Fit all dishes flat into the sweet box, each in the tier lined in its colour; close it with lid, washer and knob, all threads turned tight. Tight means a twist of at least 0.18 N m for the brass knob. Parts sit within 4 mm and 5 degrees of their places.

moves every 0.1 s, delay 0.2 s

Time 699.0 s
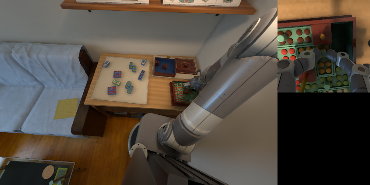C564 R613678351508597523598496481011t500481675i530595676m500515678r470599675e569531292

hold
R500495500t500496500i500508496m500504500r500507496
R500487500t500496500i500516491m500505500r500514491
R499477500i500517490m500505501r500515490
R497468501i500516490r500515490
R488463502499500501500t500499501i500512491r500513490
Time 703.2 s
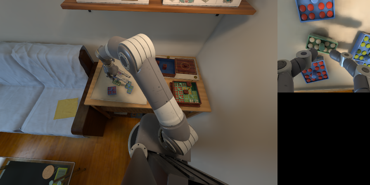C564 R445676372506600499599494485023t500476676i530624657m500522678r470623658e497555310

R500507499500500501500
R500513499
R501516499t500505500m500496500r500502498
R500514499t500506500
R500508499m500495500
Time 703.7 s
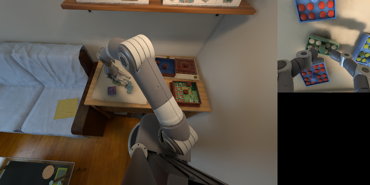C564 R445682371505600499599495485022t500476676i530624657m500522678r470623658e496557312

R500503499t500506500m500495500r500502498
Rt500506500m500495500
R500501500t500503500m500495500
R501501500500499500500t500505498m500493497r500502498
Rt500513494i500497503m500480491r500499501
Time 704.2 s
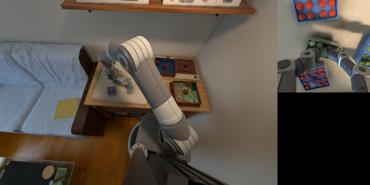C564 R445684371505600499599495485011t500483677i530624657m500517679r470622660e496557312

R501501500500500500500t500521490i500493506m500469484r500496504
R500499500t500522489i500491508m500468482r500492506
R501492500t500522489i500492506m500467482r500491507
R502484500i500492506r500492506
R511478499500502500500i500493505r500492505
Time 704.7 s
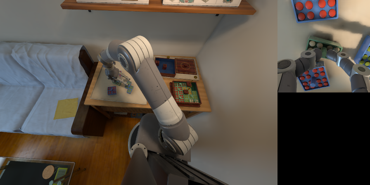C564 R445683371505600499599495485007t500484675i530616665m500515677r470614666e496557312

R522477498500505500500r500496503
R539478497500508500500r500496502
R554480495500510500500i500501499r500496502e532471489
R563481494499512500500r500498501
R567482494499513500500r500496502
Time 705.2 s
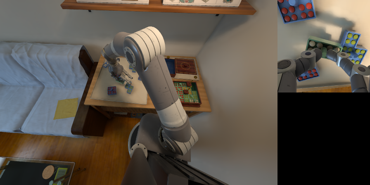C564 R461671370504600499597496475007t500484675i530606672m500515677r470605672e507545306

R567483494500513499500r500495502
R568484494499513499500
R568485494499513499500r500495502
R568485494499513499500r500495502
R568485494500514499500
